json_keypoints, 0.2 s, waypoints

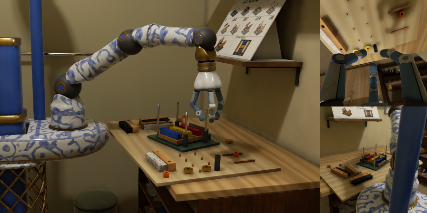R 498 -453 177, 8 -9 -99, 74 -66 12, 36, tips 0 -26 147, 22 13 146, -23 13 146. Base. Camera 25 -1562 445, 26 95 -20, 97 -26 3
{"arm": {"points": [488.1, -442.3, 296.0, 477.2, -435.0, 173.5, 518.6, -471.7, 180.3], "thumb": [0.0, -26.1, 146.5], "index": [22.3, 12.8, 146.4], "middle": [-22.6, 12.7, 146.4]}, "base": [0.0, 0.0, 0.000]}

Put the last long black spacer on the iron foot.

{"arm": {"points": [490.5, -479.2, 262.8, 481.7, -474.2, 140.0, 523.4, -510.5, 148.3], "thumb": [0.0, -25.7, 146.4], "index": [22.3, 12.9, 146.4], "middle": [-22.8, 12.6, 146.3]}}
